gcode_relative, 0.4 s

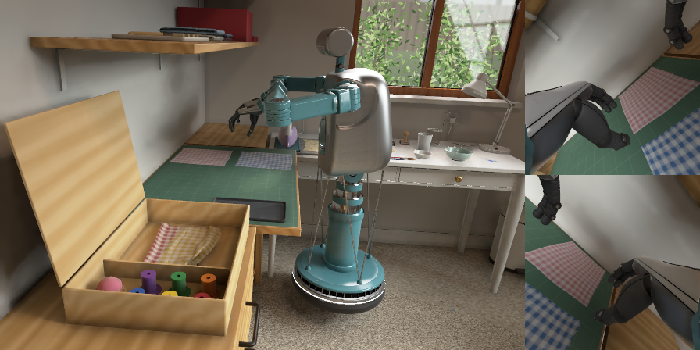R 510 -92 153, 26 0 -97, 97 1 26, 57, tips 15 10 125, 24 83 125, 6 83 125. L 510 99 152, 26 0 -97, -97 0 -26, 56, tips 15 -11 125, 23 -82 125, 6 -83 125. Base. Camera 315 1784 532, 5 -94 -32, -100 -7 4

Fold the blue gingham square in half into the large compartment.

T1 G91 G1 X-13.4 Y0.3 Z-10.8 A0.2 B1.6 C0.0 S49.8
T1 M100 (thumb) 0.0 1.1 0.6
T1 M100 (index) 0.0 -1.4 0.0
T1 M100 (middle) 0.0 -1.3 0.0
T2 G91 G1 X-13.1 Y0.3 Z-10.6 A0.1 B1.5 C0.0 S48.3
T2 M100 (thumb) 0.2 -2.3 0.0
T2 M100 (index) 0.0 0.8 0.0
T2 M100 (middle) 0.1 0.8 -0.3
M100 (base) 0.0 0.3 0.0
